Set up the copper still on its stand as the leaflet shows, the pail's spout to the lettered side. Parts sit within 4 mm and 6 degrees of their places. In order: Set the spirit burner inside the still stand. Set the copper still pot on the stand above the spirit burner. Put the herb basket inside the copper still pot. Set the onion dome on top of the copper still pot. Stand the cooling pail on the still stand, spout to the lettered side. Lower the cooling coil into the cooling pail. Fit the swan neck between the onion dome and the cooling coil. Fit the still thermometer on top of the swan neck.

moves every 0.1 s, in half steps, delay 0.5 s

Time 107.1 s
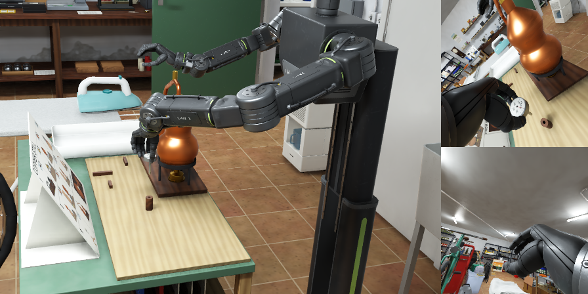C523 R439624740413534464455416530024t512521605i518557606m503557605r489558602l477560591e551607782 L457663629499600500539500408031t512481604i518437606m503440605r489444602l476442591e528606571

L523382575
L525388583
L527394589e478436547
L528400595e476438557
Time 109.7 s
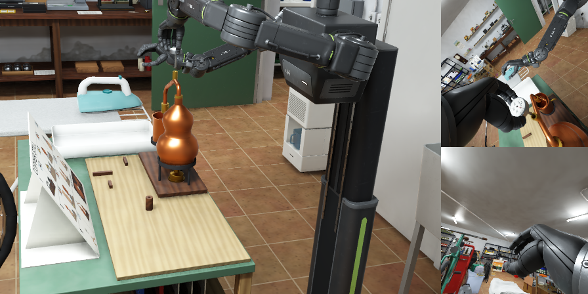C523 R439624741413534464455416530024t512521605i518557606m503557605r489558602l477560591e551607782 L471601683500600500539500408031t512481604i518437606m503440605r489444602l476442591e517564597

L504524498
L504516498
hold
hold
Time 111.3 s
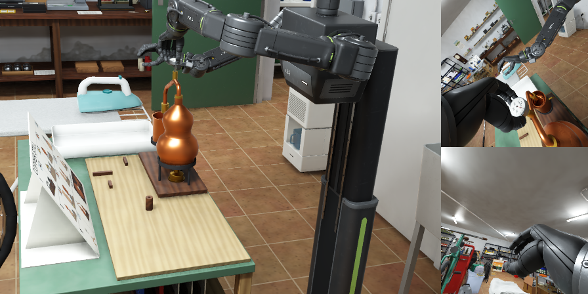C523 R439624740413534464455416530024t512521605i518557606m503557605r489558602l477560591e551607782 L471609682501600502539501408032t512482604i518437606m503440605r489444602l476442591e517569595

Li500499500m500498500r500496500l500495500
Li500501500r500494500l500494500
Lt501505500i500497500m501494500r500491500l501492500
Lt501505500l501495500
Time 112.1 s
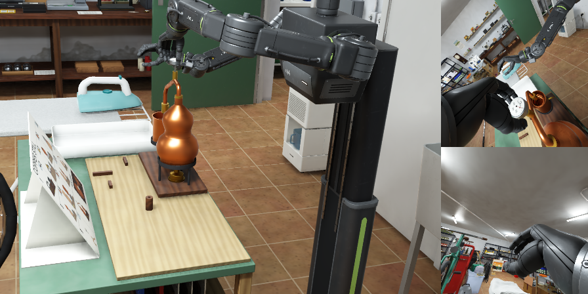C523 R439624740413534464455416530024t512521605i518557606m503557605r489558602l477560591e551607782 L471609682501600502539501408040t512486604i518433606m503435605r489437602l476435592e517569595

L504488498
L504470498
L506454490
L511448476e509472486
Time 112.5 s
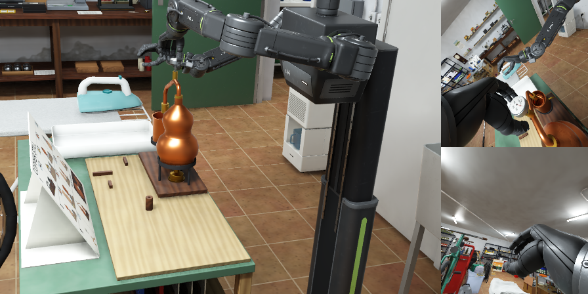C523 R439624740413534464455416530024t512521605i518557606m503557605r489558602l477560591e551607782 L471609682501600502539501408048t513491604i518430606m504430605r489430602l477429592e517569595

L516452449502498502500e518474453
L525464417504496502500e527482421
L532478391504494502500e536494397
L535490377504494502500e546504386
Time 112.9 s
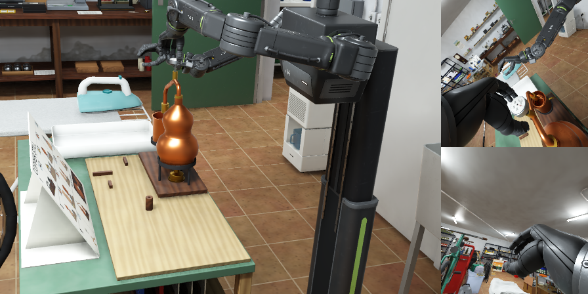C523 R439624740413534464455416530024t512521605i518557606m503557605r489558602l477560591e551607782 L471607682501600502539501408049t513491604i518430606m504430605r489430602l477428592e517568595

L537500370504494502500e554512384
L537506370504496502500e560520388
L539512370502496502500e568524391
L539514368502496500500e574528397
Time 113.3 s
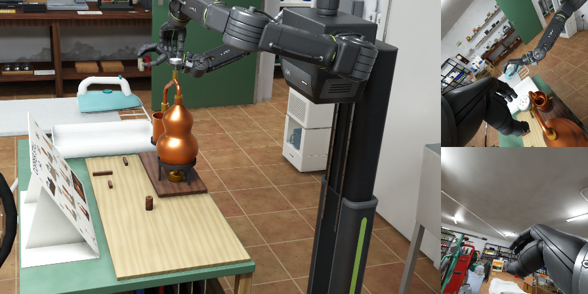C523 R439624741413534464455416530024t512521605i518557606m503557605r489558602l477560591e551607782 L473600676500600503539502408049t513491604i518430606m504430605r489430602l477428592e519564589

L537516370502496500500e578532405
L535516375502496500500e581530415
L532516389502496500500
L527514411502496500500
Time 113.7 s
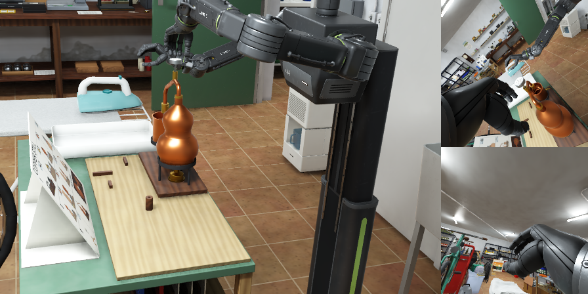C523 R439624740413534464455416530024t512521605i518557606m503557605r489558602l477560591e551607782 L478599655498600505542506410049t513491604i518430606m504430605r489430602l477428592e528565569

L520508437
L513504465
hold
hold
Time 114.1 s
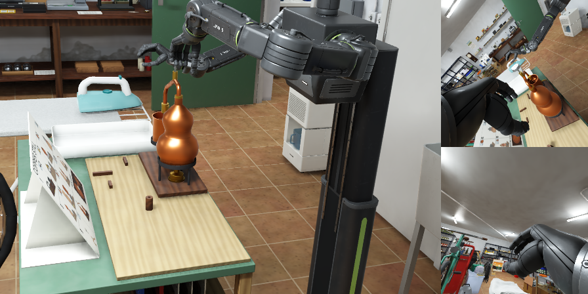C523 R439624740413534464455416530024t512521605i518557606m503557605r489558602l477560591e551607782 L483601634496600507544508411049t513491604i518430606m504430605r489430602l477428592e541570553

hold
hold
hold
hold
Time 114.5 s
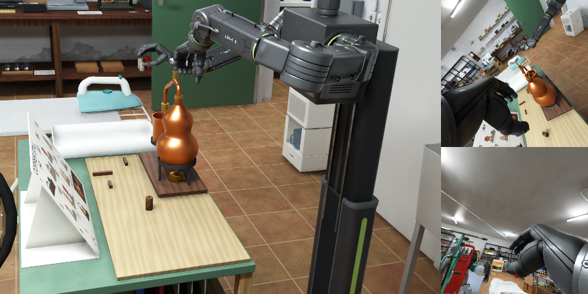C523 R440624740413534464455416530024t512521605i518557606m503557605r489558602l477560591e551607782 L487603622496600508546509412049t513491604i518430606m504430605r489430602l477428592e549573546

hold
hold
hold
hold
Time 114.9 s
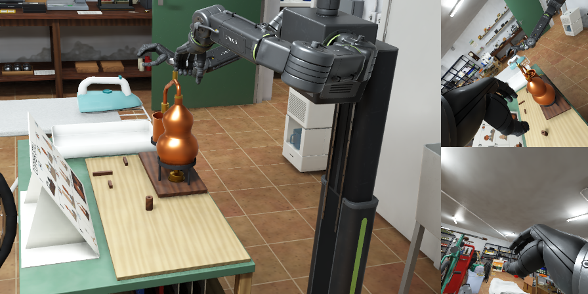C523 R439624740413534464455416530024t512521605i518557606m503557605r489558602l477560591e551607782 L487603622496600508546509412049t513491604i518430606m504430605r489430602l477428592e549573545

hold
hold
hold
hold
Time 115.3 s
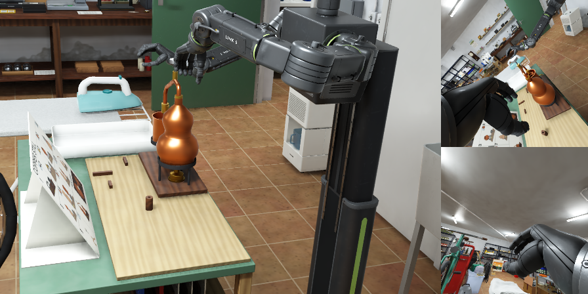C523 R439624740413534464455416530024t512521605i518557606m503557605r489558602l477560591e551607782 L487603622496600508546509412049t513491604i518430606m504430605r489430602l477428592e549573545

hold
hold
hold
hold
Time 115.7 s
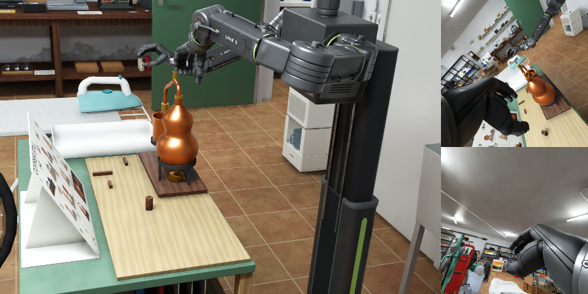C523 R439624740413534464455416530024t512521605i518557606m503557605r489558602l477560591e551607782 L487603622496600508546509412049t513491604i518430606m504430605r489430602l477428592e549573545

done
